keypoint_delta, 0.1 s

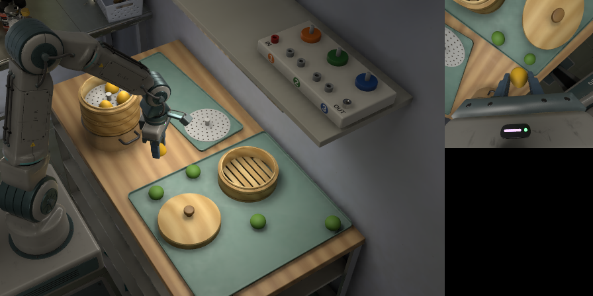R -153 1274 1164, 0 100 0, -24 0 -97, 37. Base. Camera 1442, 1 74 68, 100 -2 0

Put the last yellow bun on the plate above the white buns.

R464483538496500498501501506
